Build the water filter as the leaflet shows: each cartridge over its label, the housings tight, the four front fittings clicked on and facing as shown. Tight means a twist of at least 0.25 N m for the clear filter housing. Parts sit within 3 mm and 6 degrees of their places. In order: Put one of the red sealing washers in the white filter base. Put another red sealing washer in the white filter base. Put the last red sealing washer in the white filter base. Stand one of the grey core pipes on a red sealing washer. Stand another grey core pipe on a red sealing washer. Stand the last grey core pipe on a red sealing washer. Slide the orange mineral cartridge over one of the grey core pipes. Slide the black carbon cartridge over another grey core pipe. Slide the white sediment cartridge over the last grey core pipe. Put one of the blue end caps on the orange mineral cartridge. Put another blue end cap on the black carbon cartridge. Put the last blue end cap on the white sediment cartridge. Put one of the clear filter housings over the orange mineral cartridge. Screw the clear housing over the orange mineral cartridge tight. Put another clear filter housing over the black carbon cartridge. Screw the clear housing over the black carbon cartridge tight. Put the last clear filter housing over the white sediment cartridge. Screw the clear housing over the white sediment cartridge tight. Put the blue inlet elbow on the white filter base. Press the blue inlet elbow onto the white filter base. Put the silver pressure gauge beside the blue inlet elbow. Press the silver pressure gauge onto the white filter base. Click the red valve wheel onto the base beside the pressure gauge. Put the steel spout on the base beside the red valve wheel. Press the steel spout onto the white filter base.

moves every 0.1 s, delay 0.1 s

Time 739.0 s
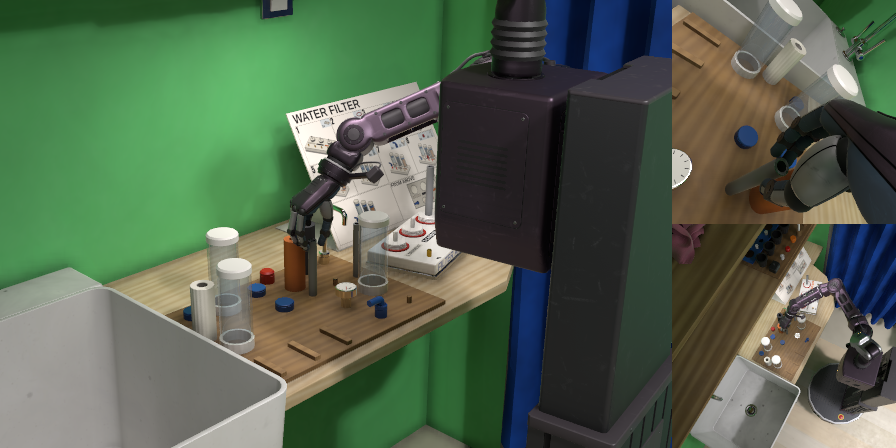C521 R489656629500600500414500449019t513523604i520555605m505553605r492534555l482533550e569585640

Rt500503500i500496500m500495500
Rt499503500i500496500m500495500
Rt499504500i500495500m500495500
Rt500499500i500495500m500499500
Rt500503500i500499500m500498499
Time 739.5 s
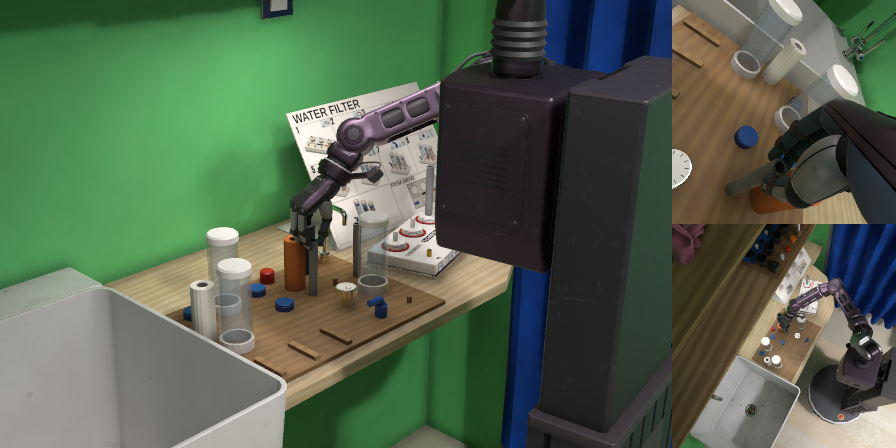C521 R489656629500600500414500449010t513525605i520549605m505547606r492534555l482533550e569585640

Rt501508498i499499499m500497498r500500499l500500499
Rt501513496i499498498m500495497r500500497l500500498
R500497499t501510497m500496498l501500498
R500486499i499495499m499494498l501500498
R500471499i499494499r500500498l501501498
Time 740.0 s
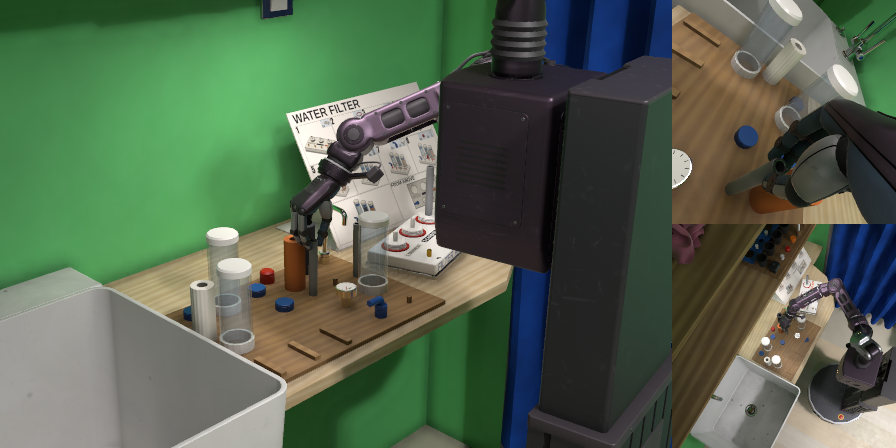C521 R489656629500600500414500449009t513527604i520549605m506547605r492534553l482533548e569585640

R501455499500501501500r500500498e511478502
R504446502e514474502
R510444509500503500500t500509498r500500498l500500498
R517448518500504499500
R525458528500507500500t500511497i499494498r500500498l500500498
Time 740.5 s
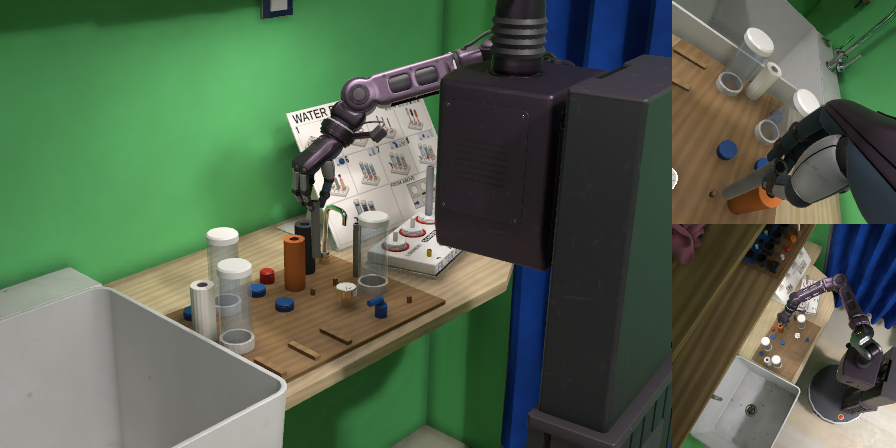C521 R491635631499600500413499451008t513527604i520548606m505546606r492534551l483534546e575575640

R530469536500509500500t500513496m500494497r500500498
R535481541500510500500i499494497l500501499
R536489543500510499500t500511497i499495498m500495498r500501499l500501499
R537496544500511500500t500510497
R537502544500511500500r499501499l500501499
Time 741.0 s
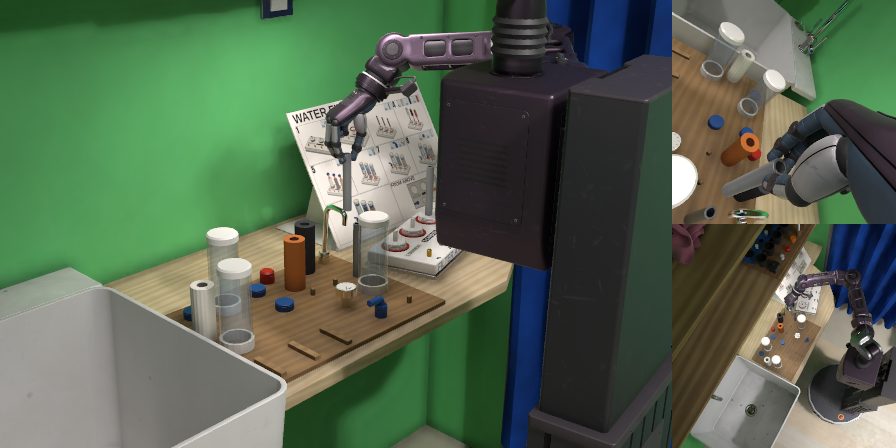C521 R506621649499600500407499464008t513527604i520548605m505546606r492534548l482534544e590573639

R537508543500511500500t500509497r499501499
R537514543500510499500
R535519542501510499500
R534522541501510500500
R533523540501510500500
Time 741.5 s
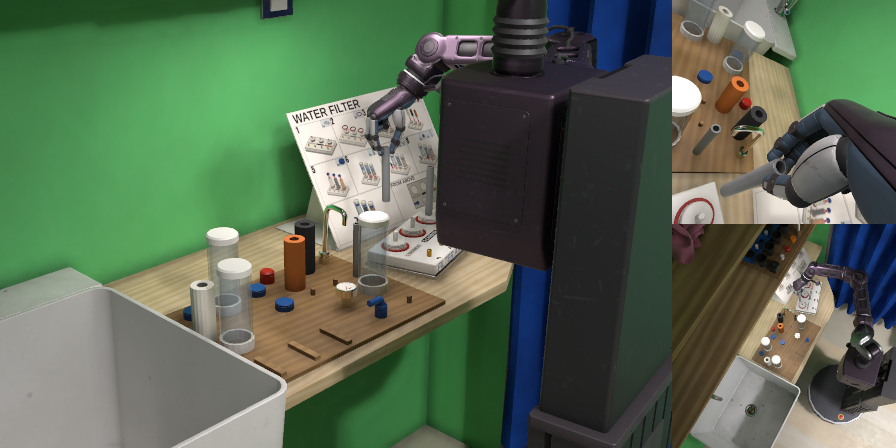C521 R525625671499600500402499482008t513527604i520548605m505546606r491535547l482535543e599576637

R533523538500509500500t500511497m500494497r500501500
R525521529500507499500t500512497i499494498e492504503
R516518519501505499500e492502503
R507511509
Rt501513496
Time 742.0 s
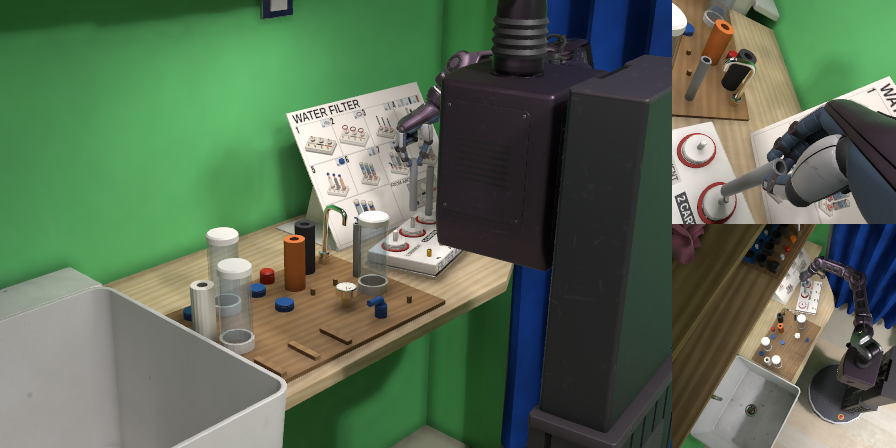C521 R539637688499600500400499496008t513527605i520548605m505546606r491536547l482535543e596579637

R500500499500501500500
hold
hold
R498503499502500500500
R497506499503500501500
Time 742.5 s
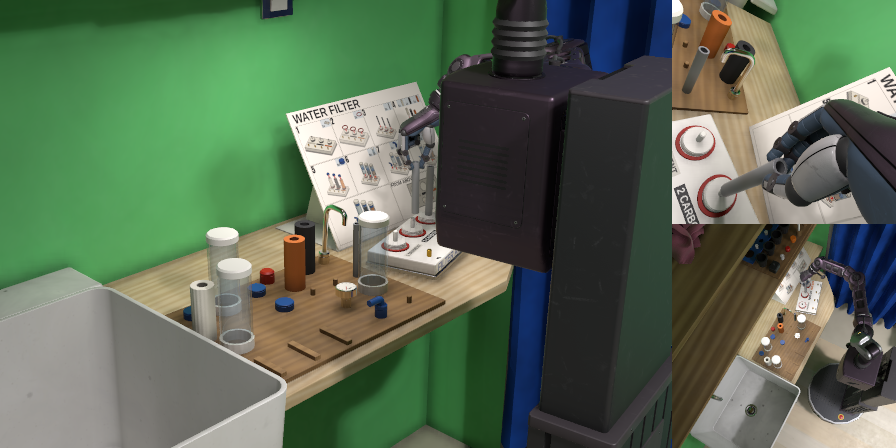C521 R539638689499600500400499497008t513527605i520548605m505546606r491536547l482535543e596579637

R497508499
R499508499
R499509499
R500510499
R500512499
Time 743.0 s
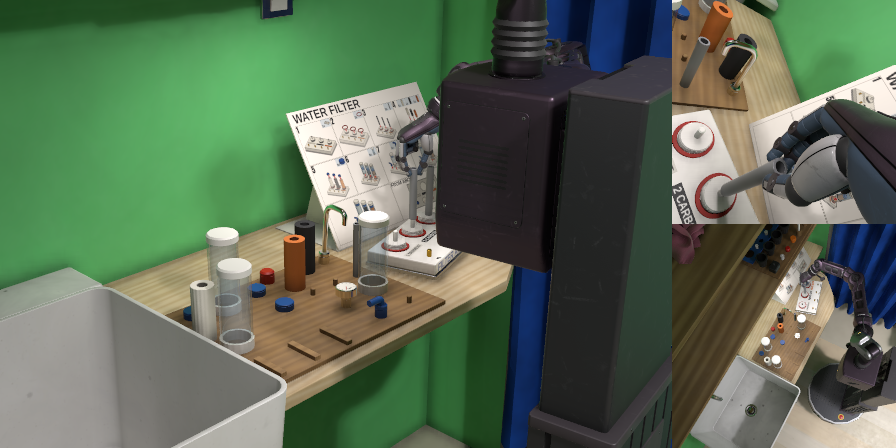C521 R538642689499600503400499497008t513527605i520548605m505546606r491536547l482535543e596581637

R500512499
R500508498
hold
hold
hold
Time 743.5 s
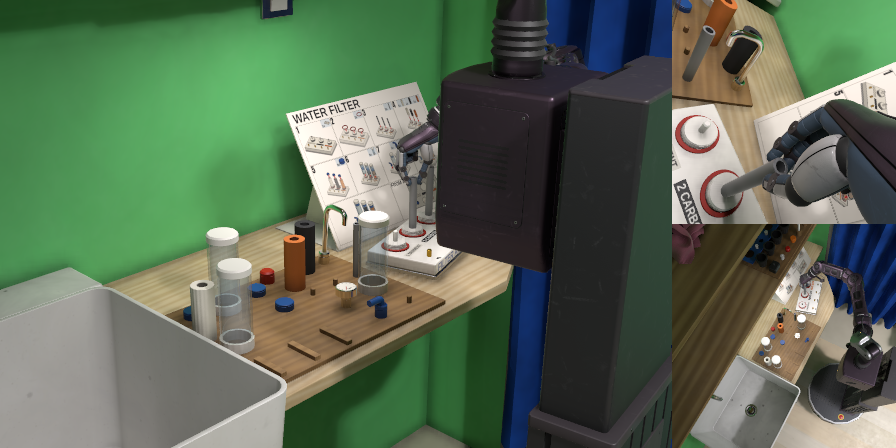C521 R538646689498600503400498497007t513527605i520548605m505546606r491536547l482535543e595582638

hold
Rt500506498i499497499m500497498
R499500499t500501500i500499500m500499500
Rt500498500i500502500m500502500
Rt500496500i500505500m500504500
Rt500490499i501512499m500515499r500500501l500500501
Rt500490500i500512500m500516499r500500503l501498502
Rt500496500i500508500m500510500r500499504l500499503
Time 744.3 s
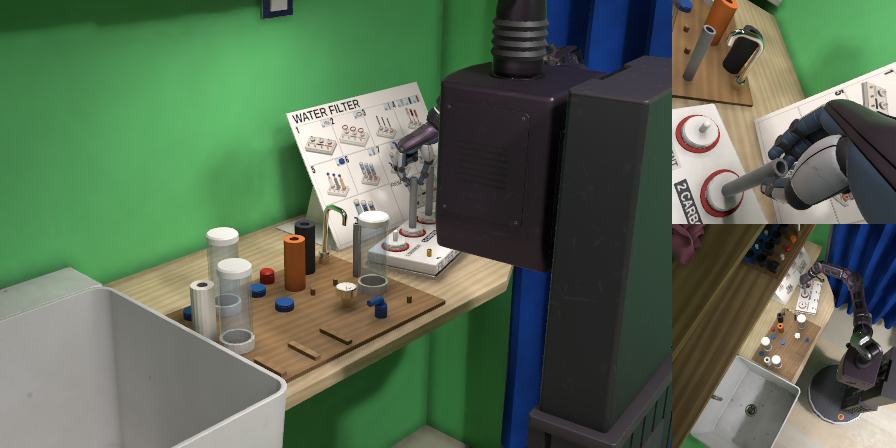C521 R538647689499600502400499497017t513522605i520553605m505551606r491536547l482535543e595582638

Ri499502500r500498506l501498504
Rm500499500l500499504
hold
R499491498500499500500r500500502l500500502
R498479496500498500500
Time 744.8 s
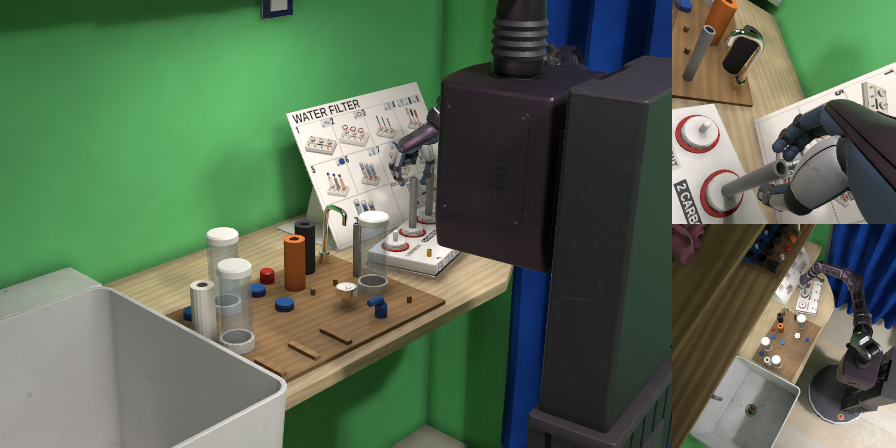C521 R538646689499600502400499497030t513518605i520560605m505561605r492534554l482533548e595582638

R492475488502494500500r500500501l500500501
R484485475503488500500
R477496465504482501500
R473501461505480501500
R473502461505480501500e498498501
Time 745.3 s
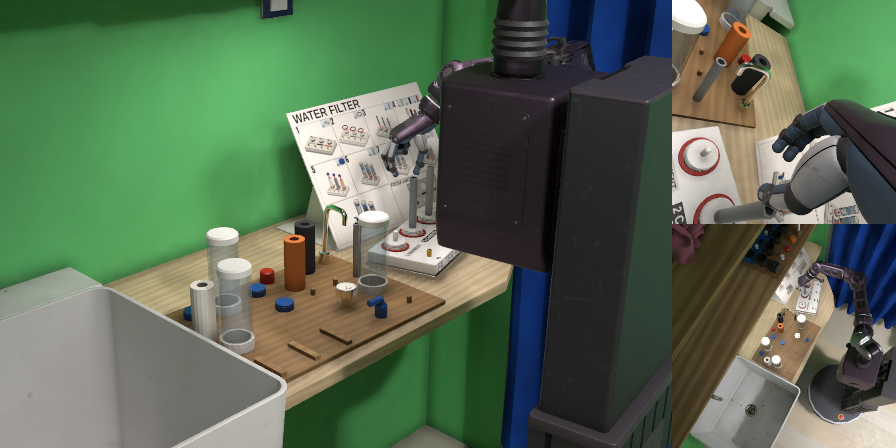C521 R533640681498600506402499482030t513518605i520560605m505561605r492534555l482533549e598580637

R473503460504480501500e495497502
R474503461504480502500e493498502
R474502461504479502500
R474502462504480503500
R475503463504481503500
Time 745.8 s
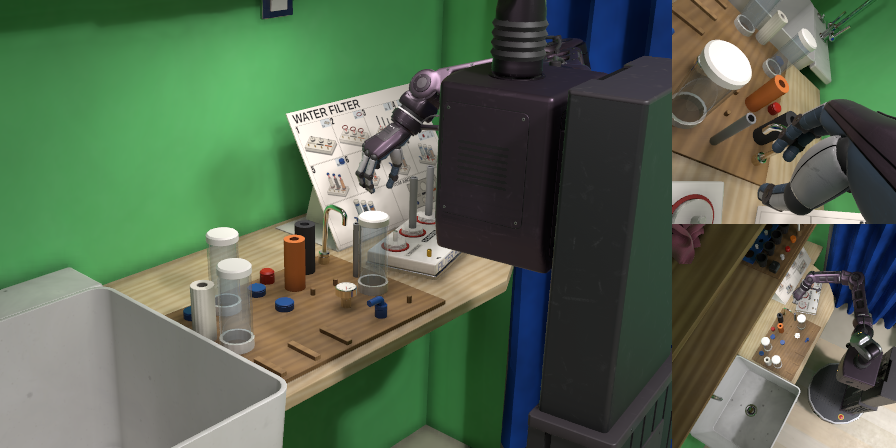C521 R519641662492599513414499449030t513518605i520560605m505561605r492534555l482533549e595579638

R478505468503483502500
R485510476502487501500
R491511486501493501500
hold
R499501498
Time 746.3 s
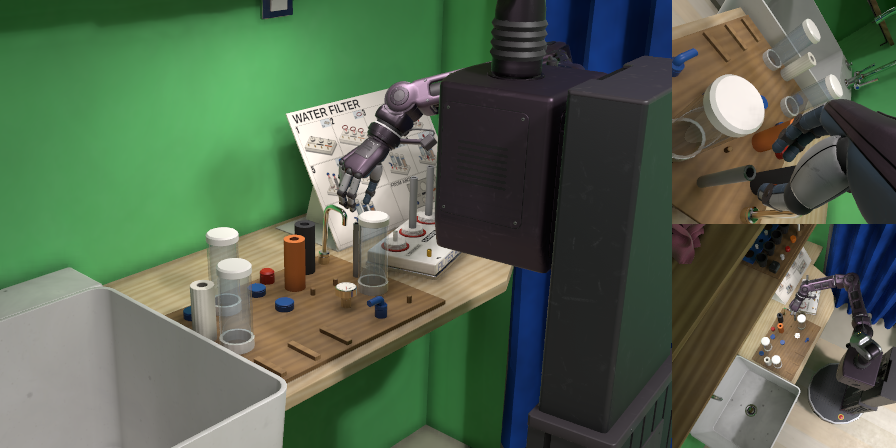C521 R510645649485598514429500429030t513518605i520560605m505561605r492534555l482533549e589581639

hold
hold
R500507499
R501515499
R501519499
R501518499501500500500
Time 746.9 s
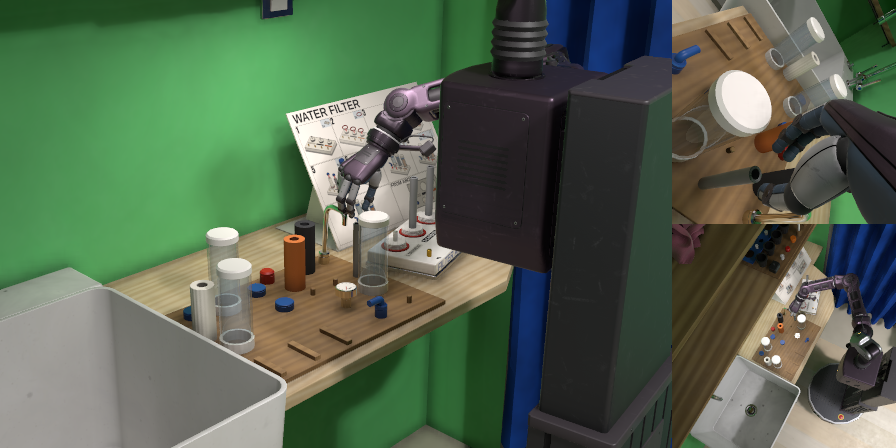C521 R510649649485598514430500429030t513518605i520560605m505561605r492534555l482533549e588583639

R500516499
R500514499e494503501
R500509499
hold
hold
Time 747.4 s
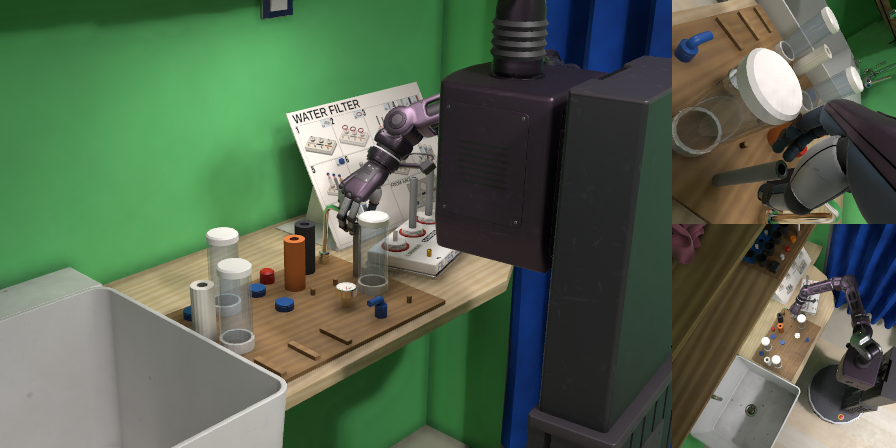C521 R510656649485598515430500429030t513518605i520560605m505561605r492534555l482533549e587584639

hold
Rt500505500i500496500m500495500
hold
Rt500505500i500496500m500495500
Rt500505500i500496500m500495500
Rt500504500i500496500m500495500
